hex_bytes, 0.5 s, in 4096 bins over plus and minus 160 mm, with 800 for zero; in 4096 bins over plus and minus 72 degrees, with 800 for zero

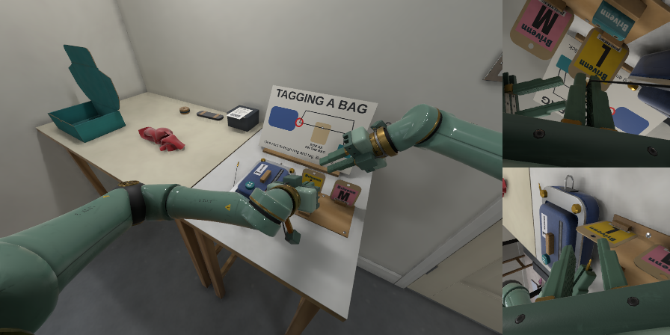R 212 326 409, -64 71 31, 74 68 -3, 26. L 154 363 363, 62 38 69, -79 33 52, 4. Base. Head 23 39. Camera 447, 0 63 77, 100 0 0

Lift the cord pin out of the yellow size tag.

95687595D7DA8BDAB0C277C07F28F57827E67CCFF0800800800800800
